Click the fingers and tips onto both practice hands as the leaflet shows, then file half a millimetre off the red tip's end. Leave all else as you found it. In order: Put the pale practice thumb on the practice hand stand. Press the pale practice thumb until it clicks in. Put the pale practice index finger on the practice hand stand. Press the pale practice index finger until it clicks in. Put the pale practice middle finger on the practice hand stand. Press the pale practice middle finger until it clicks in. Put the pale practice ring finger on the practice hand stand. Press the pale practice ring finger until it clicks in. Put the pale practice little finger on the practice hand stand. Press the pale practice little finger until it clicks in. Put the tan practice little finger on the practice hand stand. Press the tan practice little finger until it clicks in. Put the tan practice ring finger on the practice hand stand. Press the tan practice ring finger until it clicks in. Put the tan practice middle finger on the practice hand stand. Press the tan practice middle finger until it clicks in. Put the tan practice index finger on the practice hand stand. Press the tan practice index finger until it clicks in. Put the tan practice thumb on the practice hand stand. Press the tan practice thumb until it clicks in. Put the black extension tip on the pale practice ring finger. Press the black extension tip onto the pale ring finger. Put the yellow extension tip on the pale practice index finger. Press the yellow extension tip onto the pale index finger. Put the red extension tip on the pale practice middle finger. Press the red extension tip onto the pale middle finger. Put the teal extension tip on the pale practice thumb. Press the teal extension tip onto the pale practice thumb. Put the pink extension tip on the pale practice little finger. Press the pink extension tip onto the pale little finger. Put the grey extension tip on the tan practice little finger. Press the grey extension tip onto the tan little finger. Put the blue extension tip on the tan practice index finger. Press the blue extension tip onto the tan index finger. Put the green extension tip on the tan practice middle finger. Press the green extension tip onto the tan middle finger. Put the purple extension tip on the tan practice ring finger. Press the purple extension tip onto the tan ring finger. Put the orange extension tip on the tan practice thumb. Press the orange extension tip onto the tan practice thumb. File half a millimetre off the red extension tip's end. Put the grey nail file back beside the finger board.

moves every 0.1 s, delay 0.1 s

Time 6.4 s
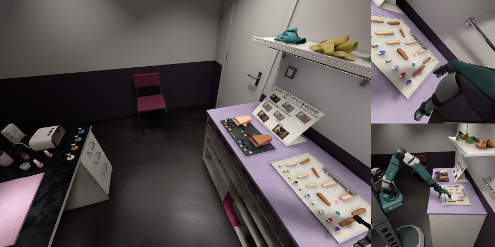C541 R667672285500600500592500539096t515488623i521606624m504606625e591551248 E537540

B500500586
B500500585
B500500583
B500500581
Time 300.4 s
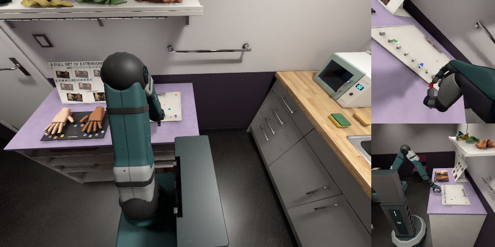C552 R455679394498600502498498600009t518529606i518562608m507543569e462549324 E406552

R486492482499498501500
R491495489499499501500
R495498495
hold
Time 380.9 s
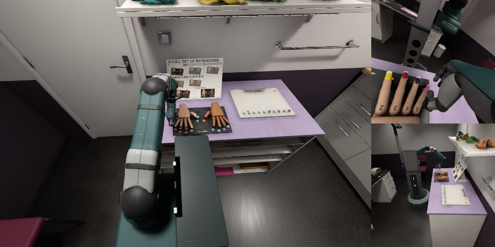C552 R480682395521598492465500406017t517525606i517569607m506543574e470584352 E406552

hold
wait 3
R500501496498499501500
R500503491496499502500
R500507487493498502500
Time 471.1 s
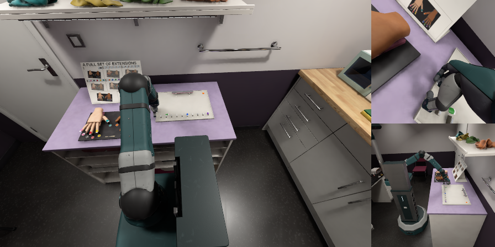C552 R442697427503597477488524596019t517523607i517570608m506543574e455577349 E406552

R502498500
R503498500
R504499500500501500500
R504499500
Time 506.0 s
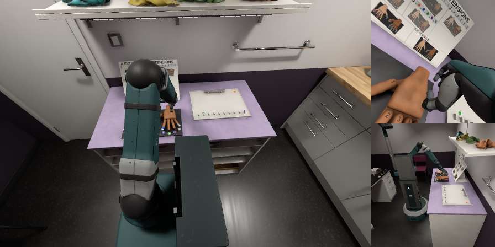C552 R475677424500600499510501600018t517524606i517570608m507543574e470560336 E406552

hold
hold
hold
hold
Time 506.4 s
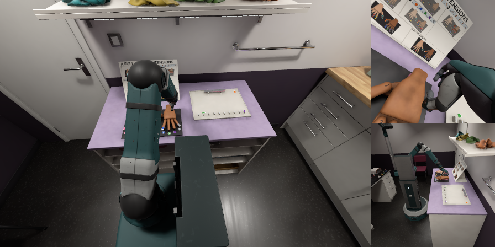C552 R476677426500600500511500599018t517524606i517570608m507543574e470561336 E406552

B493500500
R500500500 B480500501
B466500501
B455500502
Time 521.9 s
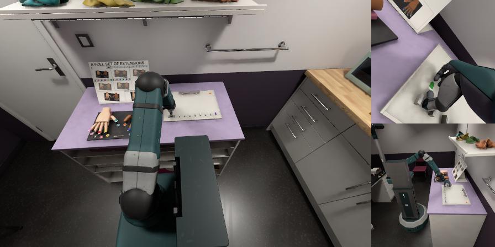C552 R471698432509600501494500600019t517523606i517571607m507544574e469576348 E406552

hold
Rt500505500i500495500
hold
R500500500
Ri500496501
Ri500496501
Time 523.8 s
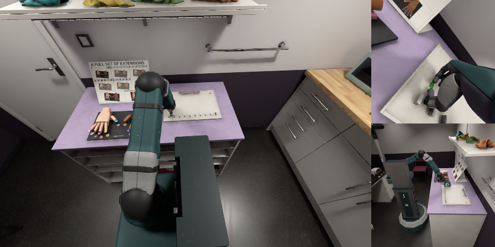C552 R471698432509600501494500600010t517529607i518563608m507544570e469576348 E406552

hold
hold
R500498500
R500494500
R499487499
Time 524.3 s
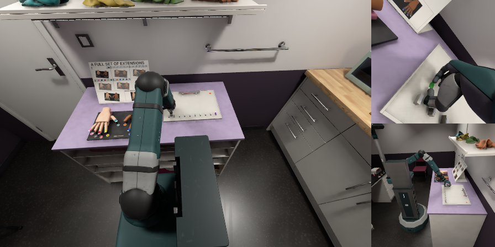C552 R471697432509600500494500600009t517529607i518563608m507544570e469576348 E406552

R498481497
R494471491
R489465481500500501500
R481465468500499502500
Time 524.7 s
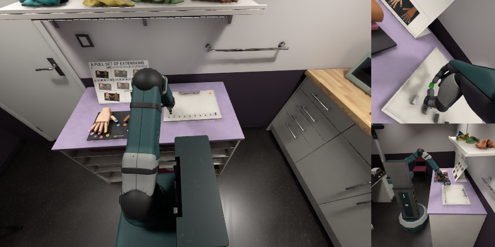C552 R469688429508600501494500600009t517529607i518563608m507544570e467566341 E406552

R474471457499499503500
R468483448499499504500
R464494443499499505500
R464499443498498505500
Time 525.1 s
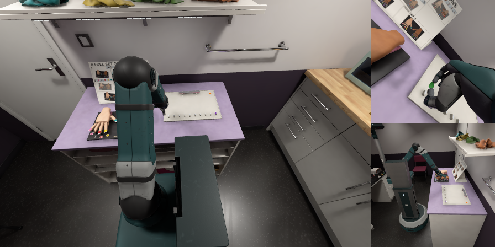C552 R460678413505600501493499600009t517529607i518563608m507544570e464555331 E406552

R466499447498498504500
R471498456499497503500
R477496466499497502500
R484497478499497501500
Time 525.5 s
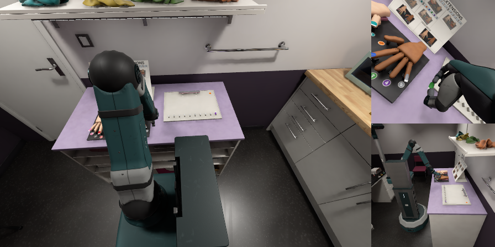C552 R446677391499600500489499599009t517529607i518563608m507544570e459547320 E406552

R490498487
hold
R497499498499500500500
hold
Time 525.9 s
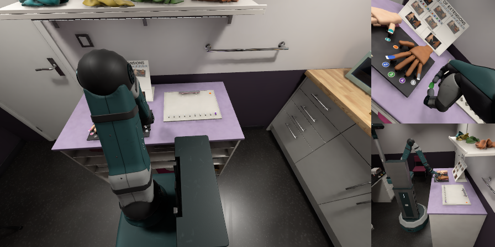C552 R442676384498600500487500599009t517529607i518563608m507544570e457545316 E406552

hold
R500500500500500500500 B501500500
B509500500
B524500500
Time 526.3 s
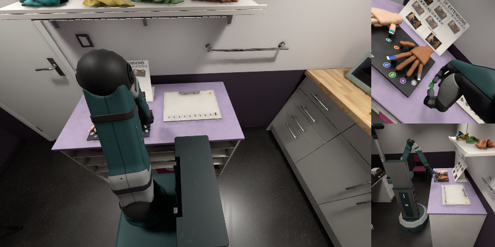C552 R442675384498600499487500599009t517529607i518563608m507544570e457545316 E406552

R498501500 B539500500
B548500500
B547500500
B538500500
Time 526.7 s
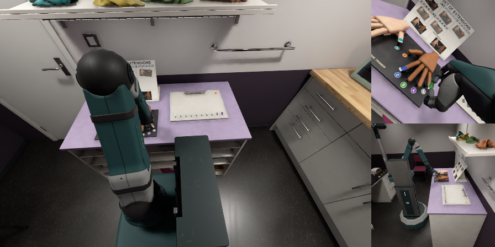C552 R442676384498600499487501599009t517529607i518563608m507544570e457545316 E406552

B523500500
hold
hold
hold
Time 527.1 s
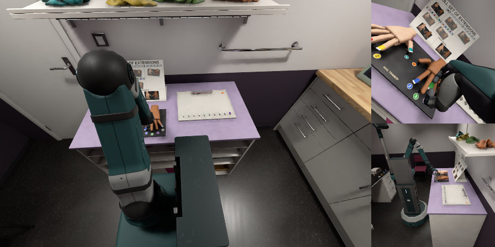C552 R442676384498600499487501599009t517529607i518563608m507544570e458545316 E406552

hold
hold
hold
R501506500
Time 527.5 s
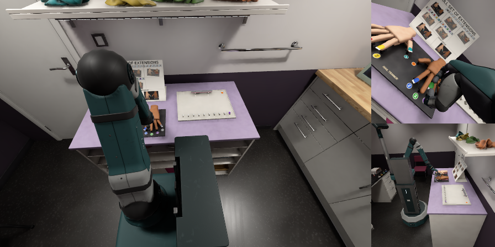C552 R442676384498600499487500599009t517529607i518563608m507544570e457545316 E406552

R501512501
R502518502
R502520501
R501516501
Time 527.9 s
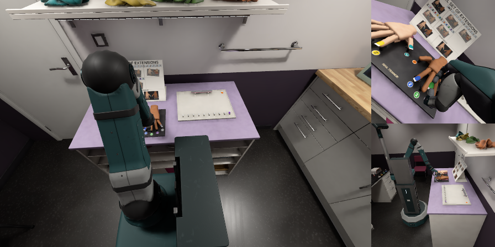C552 R442680384498600499487501599009t517529607i518563608m507544570e457548320 E406552

R501510501
hold
R500501500500500500500
hold
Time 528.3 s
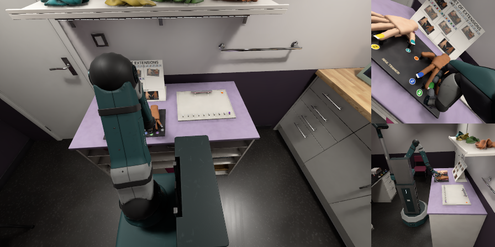C552 R443685385498600499487501599009t517529607i518563608m507544570e456551325 E406552

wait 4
R500501500t500501499i500498500
R499503500501501501500
R499503500
R499503500501501501500
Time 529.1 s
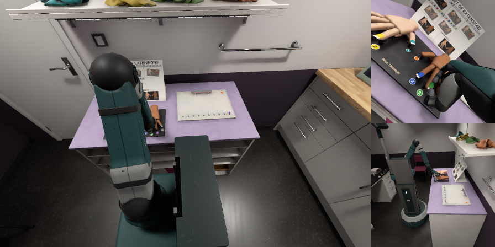C552 R442686385498600500487500599009t517529606i518563608m507544570e456551325 E406552

hold
Rm500500501
hold
hold
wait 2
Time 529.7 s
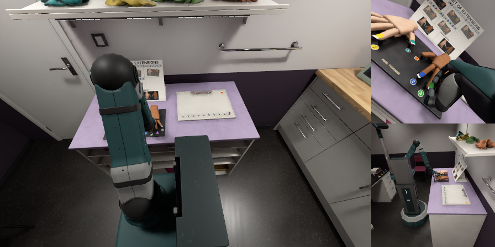C552 R442687385497600501488499599009t517530606i518563608m507544571e456552326 E406552

hold
Ri500499500
Rt500499500i500499500
Rt500498500i500502500
Rt499495501i499505500
Rt499496500i499507499m500500501
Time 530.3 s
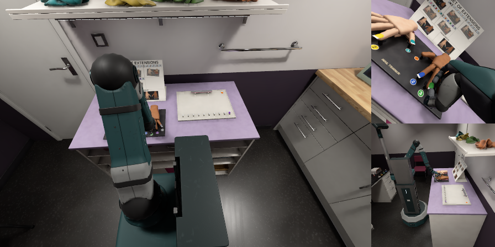C552 R442687385497600501488499599010t517529606i518563608m507544571e456552326 E406552

Rm500500502
Rt500499500m500500503
hold
hold
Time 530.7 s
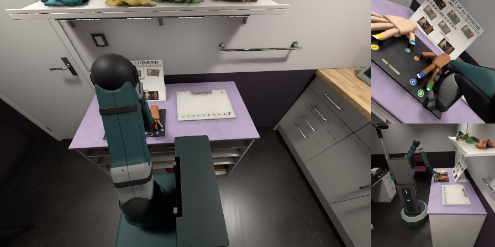C552 R442687385497600501488499599017t517525607i517570608m507544573e456552326 E406552

Ri500499500
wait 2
R500498500
R501495500
R502491499500501500500
R503488497
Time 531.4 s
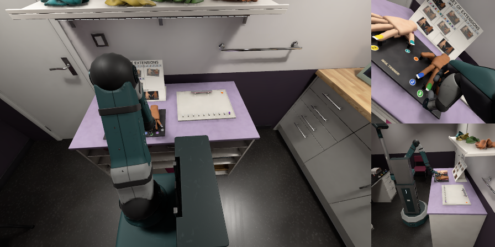C552 R442685385497600501488499599017t517524607i517569608m507544574e456551325 E406552

R504489496
R504492497500501500500
R503496499
hold
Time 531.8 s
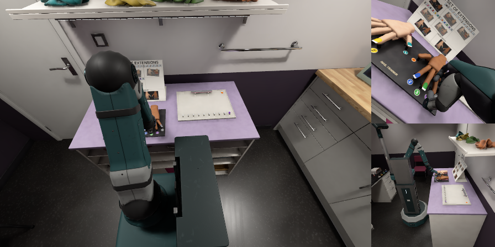C552 R444681384497600501490499599017t517524607i517569608m507544574e457548321 E406552

hold
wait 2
R499502497497499499500
R498505493494497498500
R497509491491496497500
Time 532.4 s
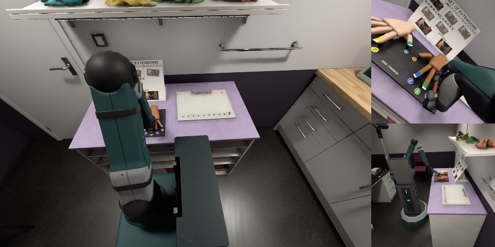C552 R444682383498600498489502599017t517524607i517569608m507544574e457548321 E406552

R497512491491496497500
R498513493493497498500
R498513496496498499500
R499511498
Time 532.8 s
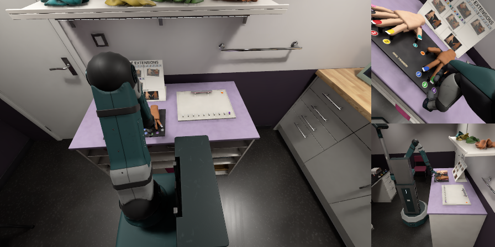C552 R443687379502599487484513598017t517524607i517568607m507544574e456550323 E406552

R500511498
R500512498i499502503
R500512497i499503504
Ri499504505
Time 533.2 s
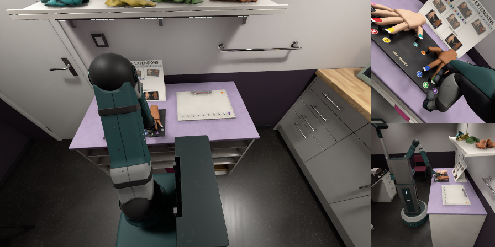C552 R442688380502599489484512598016t517524607i518566604m507544574e455551326 E406552

R500510497i499505506
R500505497i498506506
R500498496i498507506
R500491497i498507506
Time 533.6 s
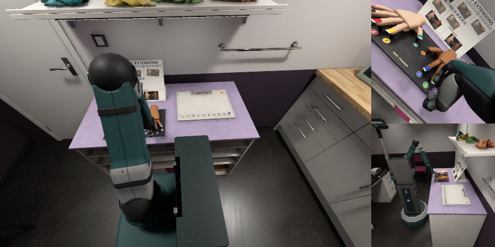C552 R443687379502599488484512598017t517525607i517568608m507544574e456550324 E406552

R500485499
R501481501i500501500
R501482500i501497497
R500489500
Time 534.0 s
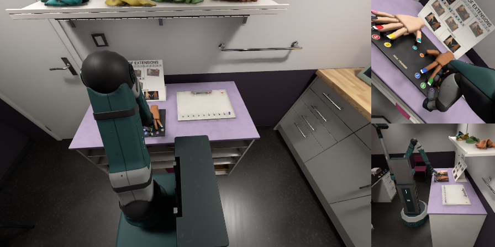C552 R443681379502599486484514598019t517524607i516572611m507544574e457547319 E406552

R500496500i500497498
Ri500499499
Ri500499499
R501500501500500500500t500499500i500501500
R506500508501502500500i500501500
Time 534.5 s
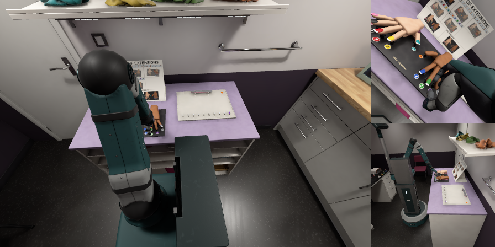C552 R443679379502599486484514598017t517525607i517569608m507544574e457545317 E406552

R514499517501504500500
R525499530502507500500
R535498541504510500500
R541498548506511500500
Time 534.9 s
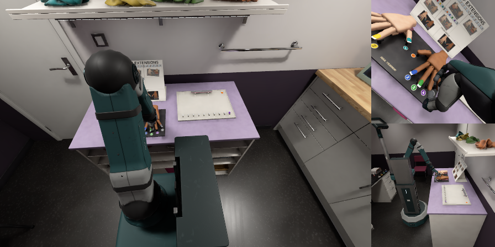C552 R451678388501599488492512599018t517524607i517570608m507544574e461548322 E406552

R544498551506510500500
R543498549506509499500
R540498545506508499500
R534498536505506499500
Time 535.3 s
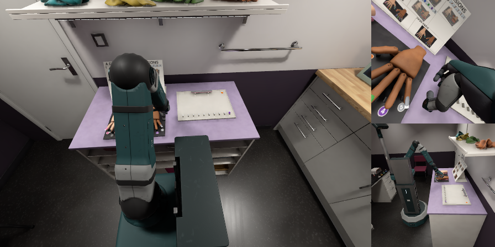C552 R465678407499600495504505600019t517524607i517570608m507544574e466553328 E406552

R526498528503504499500
R518499518502503500500
R511499511
R506499505
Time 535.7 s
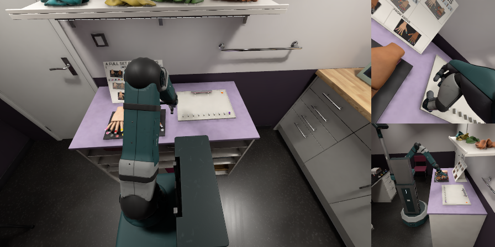C552 R476677420500600499511501599019t517524607i517570608m507544574e470558333 E406552

hold
hold
R500500500500500500500
hold
B495500500
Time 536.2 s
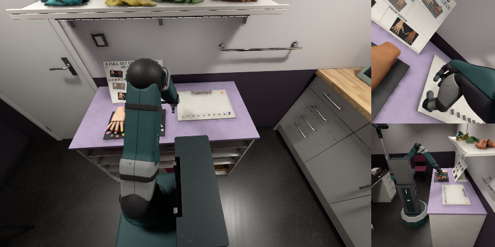C552 R478677421500600500512500599019t517524607i517570608m507544574e471558334 E406552

B486500500
B476500501
B467500501
B458500501
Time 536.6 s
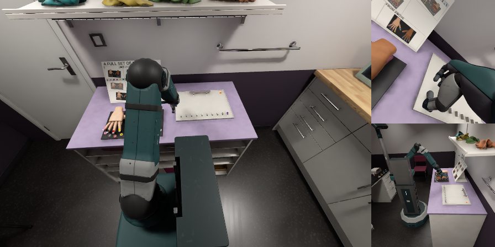C552 R478677421500600500512500599019t517524607i517570608m507544574e471559334 E406552

B451500501
B444500501
B439500501
B434500501
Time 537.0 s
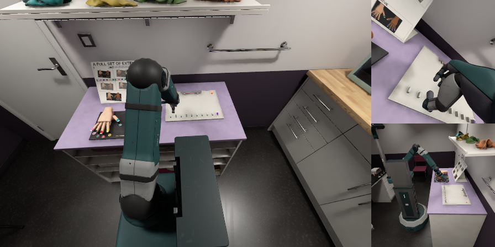C552 R478677421500600500512500599019t517524607i517570608m507544574e475559334 E406552

B432500501
B430500502
B431500502
B433500501
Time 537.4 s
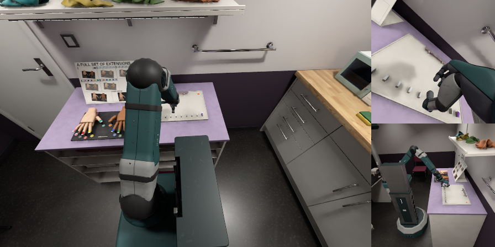C552 R478677421500600500512500599019t517524607i517570608m507544574e471558334 E406552

B437500501
B441500501
B447500501
B454500501
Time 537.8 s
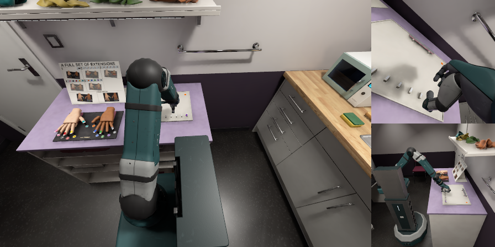C552 R478677421500600500512500599019t517524607i517570608m507544574e471559334 E406552

B462500501
B471500501
B481500501
B490500500
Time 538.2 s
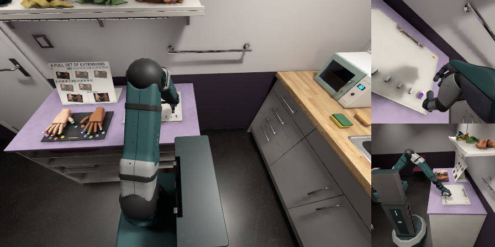C552 R477677421500600500512500599019t517524607i517570608m507544574e471558334 E406552

hold
hold
R500506499500501501500
R501513497500502501500
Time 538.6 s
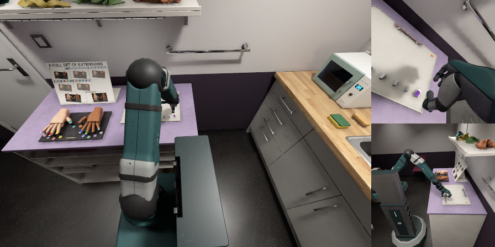C552 R478677421500600500512500599019t517524607i517570608m507544574e471559334 E406552

R502522495500503502500
R502526495501504503500
R501522496501504502500
R501514497500503502500
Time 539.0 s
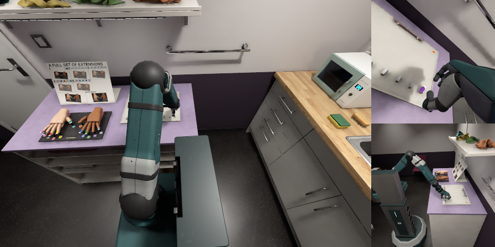C552 R478686419497600500517500599019t517524607i517570608m507544574e472564339 E406552

R501506498
hold
R500500500
hold
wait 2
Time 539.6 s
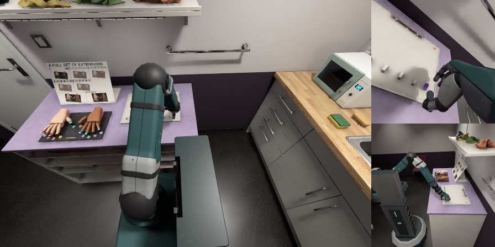C552 R478689419495600500519501598019t517524607i517570608m507544574e472564339 E406552

hold
R499504501501503502500
R498508503502506504500
R498511504502507505500
R498512504501507505500
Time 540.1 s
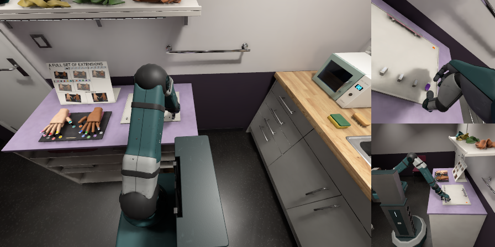C552 R478691420491600502524500597019t517524607i517570608m507544574e473566340 E406552

R499510502501505504500
R499506500
R500502500
hold
